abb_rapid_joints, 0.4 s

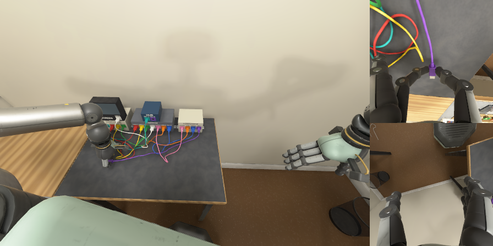R joints 144 58 -139 125 -75 21 59, 424 -329 276, 0 0 -100, 0 100 0, 126, tips 0 -75 145, 23 74 147, 0 74 147, -23 74 147. L joints 92 79 -118 118 -75 -18 146, 351 461 59, -5 18 -98, -96 -29 -1, 10, tips 0 17 144, 23 -93 138, 0 -11 146, -23 -91 138. Torso joints 799. Base. Camera 130 21 701, 64 17 -75, 25 -97 0
T_ROB_R: MoveAbsJ [143.7,57.6,-138.9,125.3,-74.5,20.6,58.8], vmax, fine, tool0;
T_ROB_R: g_MoveTo 126.1;
T_ROB_R: Set_thumb [0.0,-75.3,145.1];
T_ROB_R: Set_index [23.0,73.7,146.7];
T_ROB_R: Set_middle [0.0,73.7,146.7];
T_ROB_R: Set_ring [-23.0,73.7,146.7];
T_ROB_L: MoveAbsJ [91.9,78.6,-117.9,117.8,-75.2,-18.1,145.7], vmax, fine, tool0;
T_ROB_L: g_MoveTo 9.9;
T_ROB_L: Set_thumb [0.0,16.6,144.1];
T_ROB_L: Set_index [23.0,-92.5,137.5];
T_ROB_L: Set_middle [0.0,-11.0,146.0];
T_ROB_L: Set_ring [-23.0,-91.1,138.2];
Set_torso [798.7];
Set_base [0.0,0.0,0.0];

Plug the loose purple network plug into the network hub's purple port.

T_ROB_R: MoveAbsJ [143.7,57.5,-138.9,125.2,-74.5,20.7,58.8], vmax, fine, tool0;
T_ROB_R: Set_index [23.0,73.6,146.8];
T_ROB_R: Set_middle [0.0,73.6,146.8];
T_ROB_R: Set_ring [-23.0,73.6,146.8];
T_ROB_L: MoveAbsJ [97.7,76.7,-119.9,128.7,-80.3,-18.4,147.8], vmax, fine, tool0;
T_ROB_L: g_MoveTo 0.1;
T_ROB_L: Set_thumb [0.0,6.6,140.1];
T_ROB_L: Set_index [23.0,-80.8,144.2];
T_ROB_L: Set_middle [0.0,6.0,138.0];
T_ROB_L: Set_ring [-23.0,-79.8,144.7];
Set_base [0.1,0.0,0.0];
